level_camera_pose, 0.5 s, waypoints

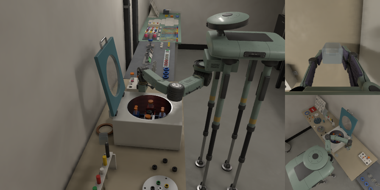R 1 969 1528, 0 100 0, -26 0 -97, 52. Base. Camera 1036, 0 52 86, 100 0 0
R500742632500600500474500403052 B500500500

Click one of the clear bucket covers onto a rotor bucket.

R502695615500600500526500403040
